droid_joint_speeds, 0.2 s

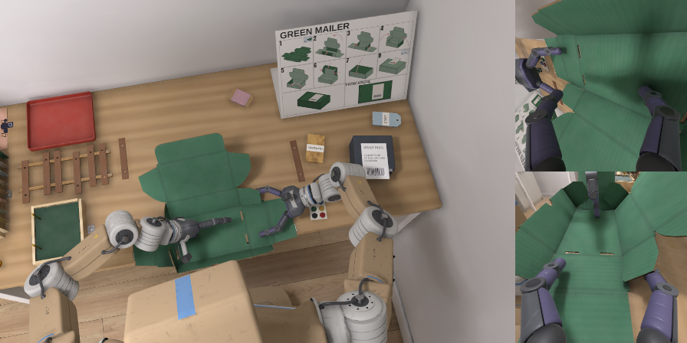R joints 46 29 -58 42 -71 34 82, 388 -154 30, -4 89 -45, 100 4 0, 109, tips 0 -63 146, 0 63 146. L joints 47 21 -68 96 -55 -27 50, 365 -5 58, 15 -59 -79, -3 80 -60, 118, tips 0 66 146, 0 -68 147. Torso joints 555. Base. Camera 9 -77 1438, 34 -7 -94, -18 -98 0

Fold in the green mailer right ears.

[-0.37, 0.18, 0.53, 0.67, -0.02, -0.45, 0.24, 0.14, 0.000, 0.000, 0.000, 0.000, 0.000, 0.000, 0.00, 0.00, 0.00, -0.01, 0.01, 0.00, -0.01, 0.02, 0.000, 0.006, 0.000, 0.000, 0.000, 0.000, 0.000, 0.000, 0.000, 0.00]
